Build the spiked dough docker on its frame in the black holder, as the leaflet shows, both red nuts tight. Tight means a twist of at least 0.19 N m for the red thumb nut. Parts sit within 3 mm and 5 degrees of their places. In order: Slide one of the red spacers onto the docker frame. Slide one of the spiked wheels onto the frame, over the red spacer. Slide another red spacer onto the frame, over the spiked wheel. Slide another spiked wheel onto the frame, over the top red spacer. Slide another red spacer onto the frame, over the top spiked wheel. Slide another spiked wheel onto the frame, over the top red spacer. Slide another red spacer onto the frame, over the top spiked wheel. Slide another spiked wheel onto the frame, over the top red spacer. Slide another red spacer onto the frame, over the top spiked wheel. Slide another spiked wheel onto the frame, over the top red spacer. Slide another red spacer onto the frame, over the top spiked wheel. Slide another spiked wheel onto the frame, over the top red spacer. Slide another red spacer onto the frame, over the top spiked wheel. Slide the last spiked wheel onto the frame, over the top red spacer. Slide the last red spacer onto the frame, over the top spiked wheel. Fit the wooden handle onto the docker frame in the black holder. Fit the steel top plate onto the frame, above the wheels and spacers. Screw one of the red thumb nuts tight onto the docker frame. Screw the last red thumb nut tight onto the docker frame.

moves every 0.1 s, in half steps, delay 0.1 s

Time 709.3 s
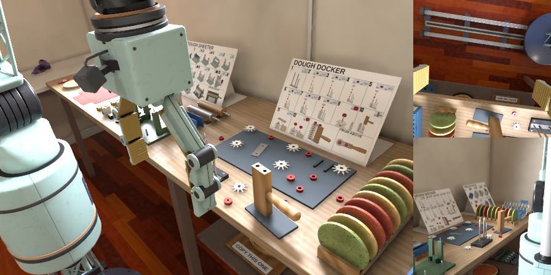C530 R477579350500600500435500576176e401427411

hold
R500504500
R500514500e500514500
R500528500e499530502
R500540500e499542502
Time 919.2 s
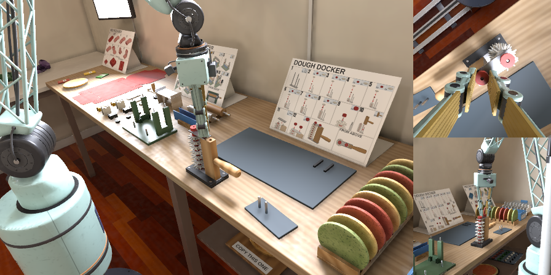C530 R483620471500600499514501599023e397456459

R498502499501582498500
R499500502498582499500
R499500502498582499500
R499502502500580500500
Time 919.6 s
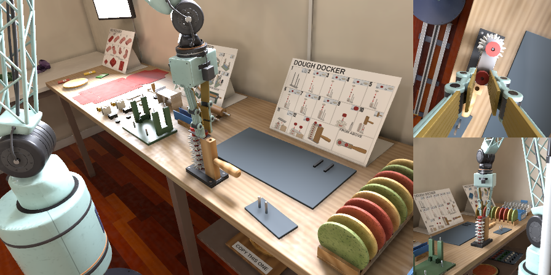C530 R483620471500600499568501573023e397456459

R500502500501580498500
R500502500500582500500
R499500502500582500500
R499500502498582499500
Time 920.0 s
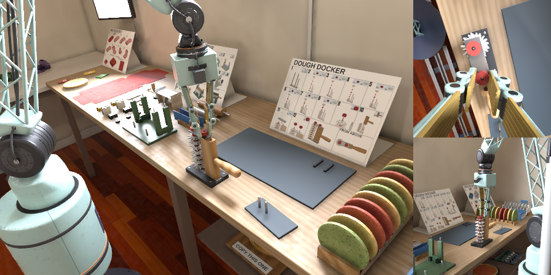C530 R483620471500600499598501521023e397456459

R499500502499580497500
R500500500501580498500
R500502500501580498500
R502500501500582500500
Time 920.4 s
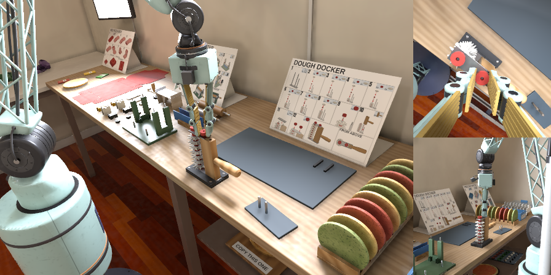C530 R483620471500600499592500461023e397456459

R501500503498582499500
R500500500498576499500
R500500500499556497500
R500500500499534497510
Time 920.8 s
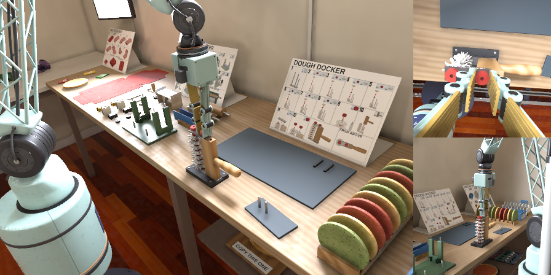C530 R483620471499600499554500416023e398456459

R500500500498516499508
hold
hold
hold
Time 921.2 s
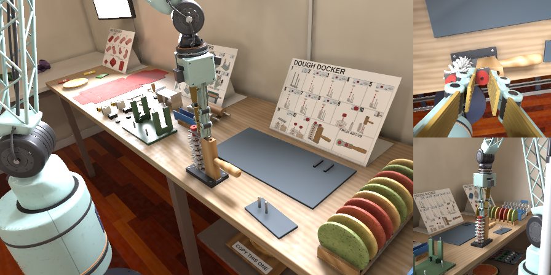C530 R483620471500600499539500408023e397456459

hold
hold
hold
R500500500500466500500
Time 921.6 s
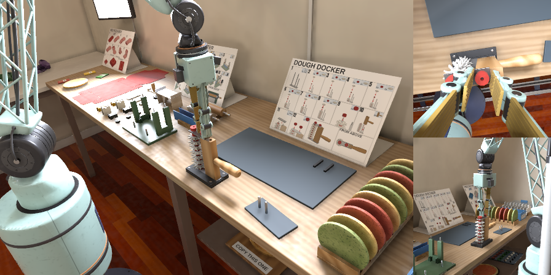C530 R483620471500600499540499408031e397456459

R500500500500432500500
R500500500500418500500
R500500500502418501500
R500500500501420503500
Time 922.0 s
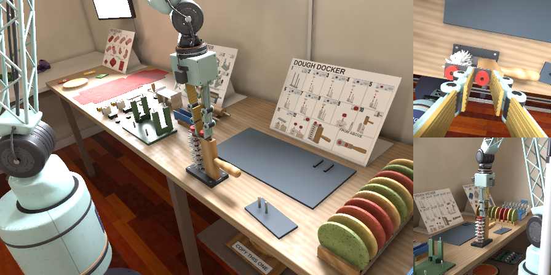C530 R483620471500600499572499431031e397456459

R500500500499418502500
R499500502500418500500
R500500500500420500500
R501500498500420500500
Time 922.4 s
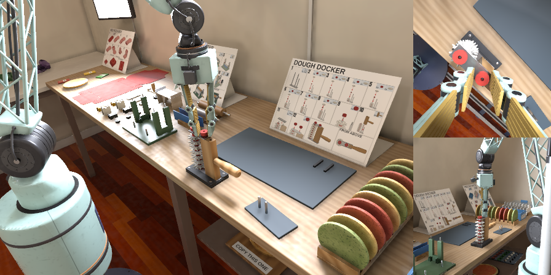C530 R483620471500600499599500485031e397456459

R500500500500420500500
R498500499500418500500
R500500500499418502500
R502500501499420502500
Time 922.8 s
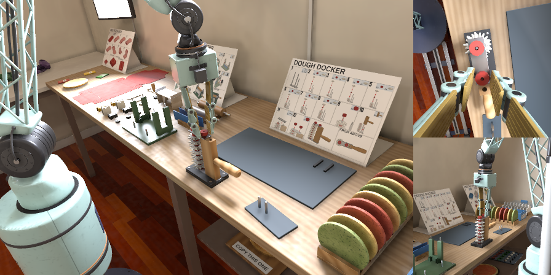C530 R483620471500600499589500545031e397455459

R500500500501420503500
R500500500502420501500
R500502500500420500500
R500500500500420500500
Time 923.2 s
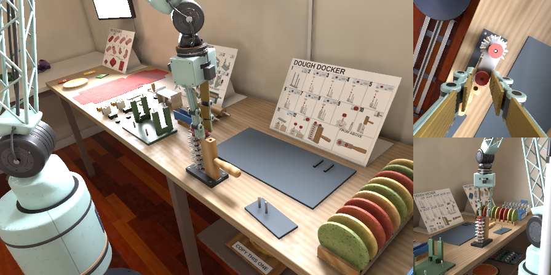C530 R483620471500600499548501588031e397456459

R500500500500418500500
R500500500500418500500
R500500500500420500500
R500500500499420502500
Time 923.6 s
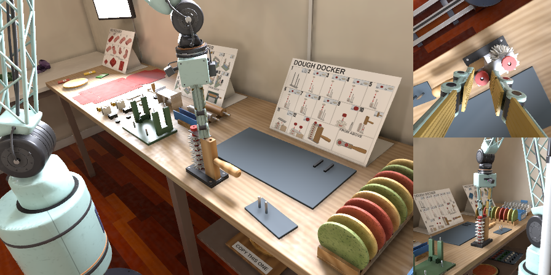C530 R483620471500600499489501599031e397456459

R500500500499418502500
R500500500500418500500
R500500500500420500500
R500500500500420500500
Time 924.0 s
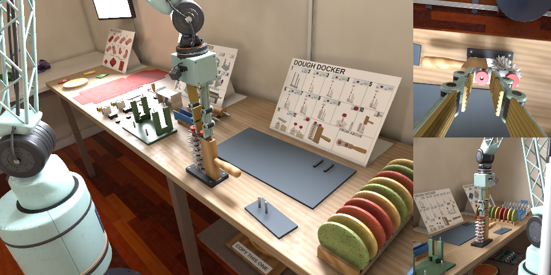C530 R483620471500600499434501575031e397456459

R500500500499418502500
R498500499499418502500
R500500500502420501500
R500500500502420501500
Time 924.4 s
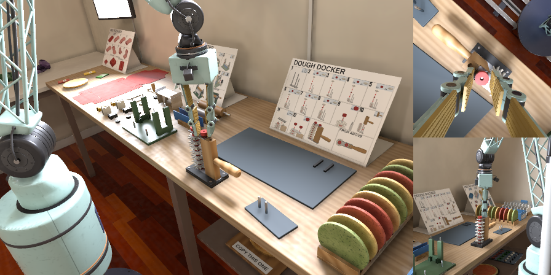C530 R483620471500600499403500523031e397456459

R501500498500420500500
R500500500500420500500
R500500500500418500500
R500500500500418500500
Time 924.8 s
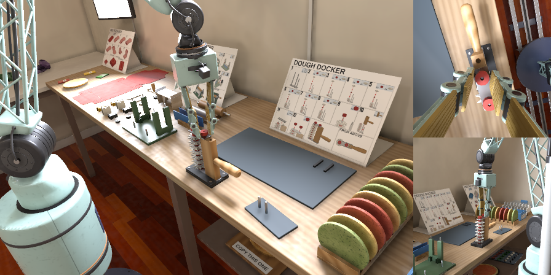C530 R483620471500600499407500464031e397456459

R500500500500418500500
R500500500499420502500
R500500500499426502500
R500500500500454500500
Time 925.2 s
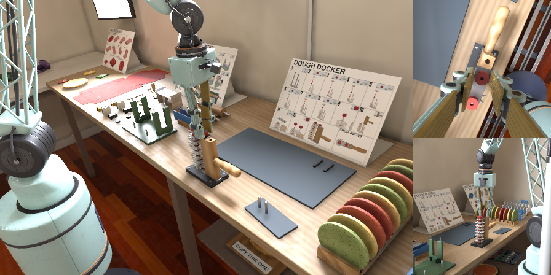C530 R483620471500600499445499416031e397456459

R500500500500484500500
hold
R502500501500502500482
hold
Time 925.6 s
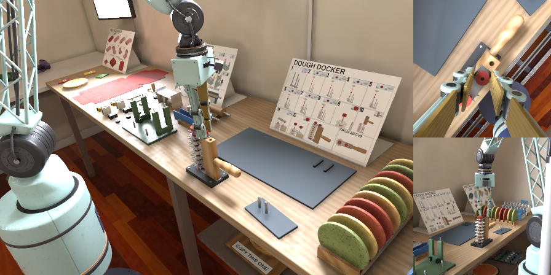C530 R483621471500600499464499407031e397456459

hold
hold
hold
hold
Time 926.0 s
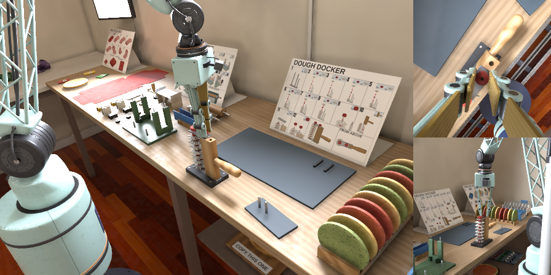C530 R483620471500600499463499407023e397456459

hold
hold
R500502500500516500500
R500502500500534500500
R500502500500556500500
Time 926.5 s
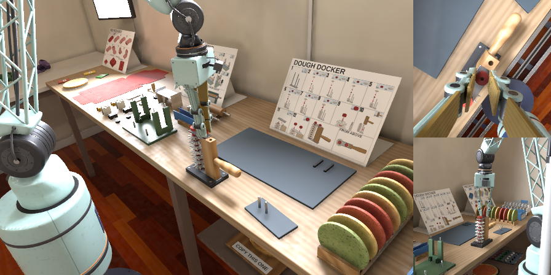C530 R483620471500600499456499410023e397456459

R500502500500574500500
R500502500500582500500
R500502500500582500500
R500502500500582500500
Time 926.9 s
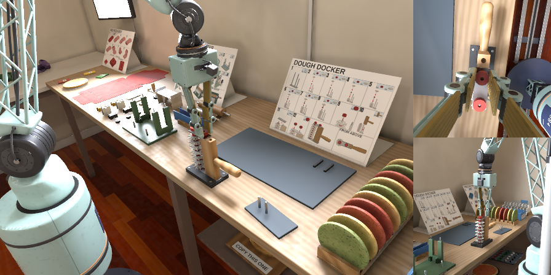C530 R483620471500600499416499446023e397456459

R500502500500582500500
R500502500498582499500
R500502500498582499500
R500502500499584497500
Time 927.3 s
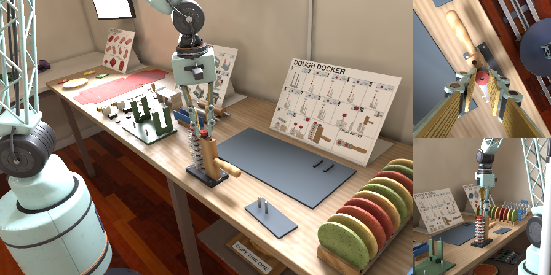C530 R483620471500600499400500505023e397456459

R500502500501582498500
R500502500501582498500
R500502500498582499500
R500502500498582499500
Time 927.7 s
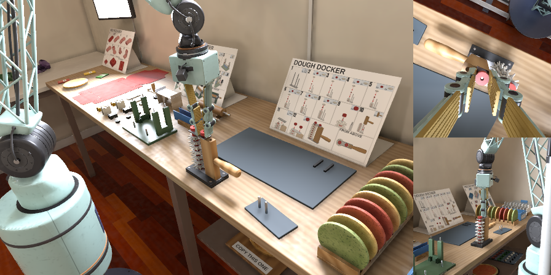C530 R483620471500600499422500562023e397456459

R500502500498582499500
R500502500499582497500
R500502500499582497500
R500502500498582499500
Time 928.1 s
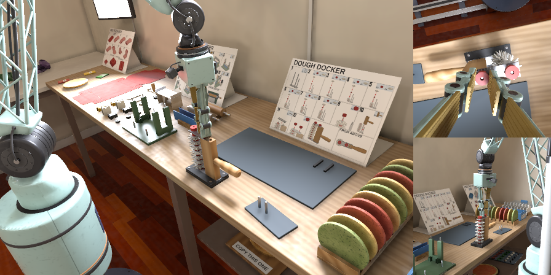C530 R483620471500600499473500596023e398456459

R500502500500582500500
R500502500500582500500
R500502500498582499500
R500502500498582499500
